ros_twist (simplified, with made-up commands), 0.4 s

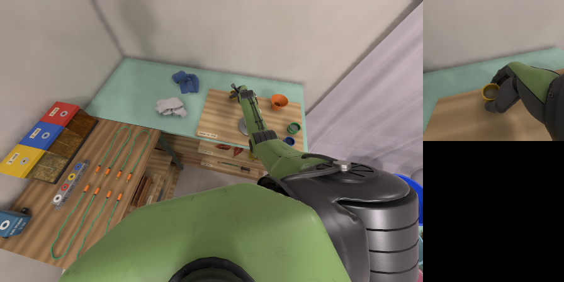R 714 -293 51, 50 36 -79, 58 -81 0, 41, tips 15 19 124, 23 75 125, 6 75 125, -10 41 58. Base. Camera 111 -14 719, 43 -10 -90, -22 -98 0

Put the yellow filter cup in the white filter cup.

twist: {linear: {x: -0.051, y: -0.006, z: 0.082}, angular: {x: 0.00, y: 0.00, z: -0.06}}
gripper: {position: 0.026}
thumb: {thumb_x: 0.000, thumb_y: 0.000, thumb_z: 0.000}
index: {index_x: 0.000, index_y: 0.000, index_z: 0.000}
middle: {middle_x: 0.000, middle_y: 0.000, middle_z: 0.000}
ring: {ring_x: 0.000, ring_y: 0.002, ring_z: -0.004}
cmd_vel: {linear: {x: 0.000, y: 0.000}, angular: {z: 0.000}}
